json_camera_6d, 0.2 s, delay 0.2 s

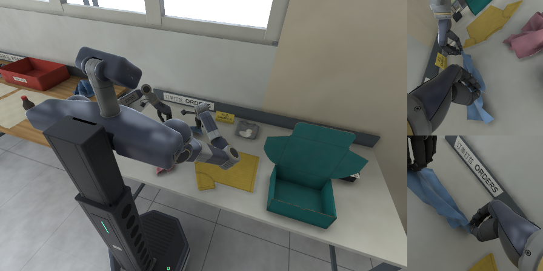R -32 -59 1336, -4 74 67, -1 -67 75, 0, tips 15 40 123, 21 53 124, 4 57 124, -13 52 121, -28 54 109. L -251 -88 1356, -3 76 65, -97 -18 16, 0, tips 15 -41 123, 21 -55 125, 4 -56 125, -12 -52 122, -27 -54 109. Base. Camera 923, 4 -75 -66
{"right": {"position": [-0.032, -0.059, 1.336], "rotation": [-0.999, -0.021, -0.033, -0.011, -0.667, 0.745], "gripper": 0.000, "thumb": [0.015, 0.040, 0.123], "index": [0.021, 0.053, 0.124], "middle": [0.004, 0.057, 0.124], "ring": [-0.013, 0.052, 0.121], "little": [-0.028, 0.054, 0.109]}, "left": {"position": [-0.251, -0.088, 1.356], "rotation": [-0.240, 0.629, -0.739, -0.970, -0.178, 0.163], "gripper": 0.000, "thumb": [0.015, -0.041, 0.123], "index": [0.021, -0.055, 0.125], "middle": [0.004, -0.056, 0.125], "ring": [-0.012, -0.052, 0.122], "little": [-0.027, -0.054, 0.109]}, "base": [0.000, 0.000, 0.000]}

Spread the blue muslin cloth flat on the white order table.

{"right": {"position": [-0.028, -0.108, 1.321], "rotation": [-0.999, -0.033, -0.024, 0.006, -0.688, 0.726], "gripper": 0.000, "thumb": [0.016, 0.042, 0.122], "index": [0.021, 0.051, 0.123], "middle": [0.004, 0.057, 0.124], "ring": [-0.013, 0.052, 0.121], "little": [-0.028, 0.055, 0.109]}, "left": {"position": [-0.246, -0.146, 1.349], "rotation": [-0.106, 0.650, -0.753, -0.994, -0.072, 0.078], "gripper": 0.000, "thumb": [0.015, -0.044, 0.122], "index": [0.021, -0.051, 0.124], "middle": [0.004, -0.054, 0.125], "ring": [-0.012, -0.050, 0.122], "little": [-0.027, -0.053, 0.109]}, "base": [0.000, 0.000, 0.000]}
